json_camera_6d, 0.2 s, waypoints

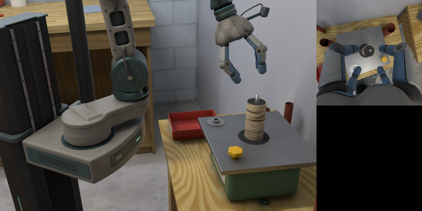R 253 -98 989, 40 90 17, -76 43 -49, 78, tips 0 -48 157, 49 0 157, 0 48 158, -49 0 157. Base. Camera 712, -4 -90 -44
{"arm": {"position": [0.253, -0.098, 0.989], "rotation": [0.510, -0.066, -0.858, -0.762, 0.427, -0.486], "gripper": 0.078, "thumb": [0.000, -0.048, 0.157], "index": [0.049, 0.000, 0.157], "middle": [0.000, 0.048, 0.158], "ring": [-0.049, 0.000, 0.157]}, "base": [0.000, 0.000, 0.000]}

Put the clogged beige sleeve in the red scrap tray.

{"arm": {"position": [0.268, -0.090, 0.978], "rotation": [0.365, -0.039, -0.930, -0.823, 0.454, -0.342], "gripper": 0.078, "thumb": [0.000, -0.049, 0.158], "index": [0.049, 0.000, 0.157], "middle": [0.000, 0.048, 0.158], "ring": [-0.049, 0.000, 0.157]}, "base": [0.000, 0.000, 0.000]}
